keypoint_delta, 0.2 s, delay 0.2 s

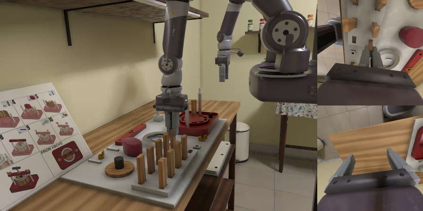R 352 193 1345, 0 100 0, -42 0 -91, 94. L 33 280 773, -1 100 -1, -91 0 41, 11. Base. Camera 1222, -1 24 97, 100 5 0

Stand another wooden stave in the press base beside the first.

R500500500500500500500500500 L500485500509499495489499504 B500500500
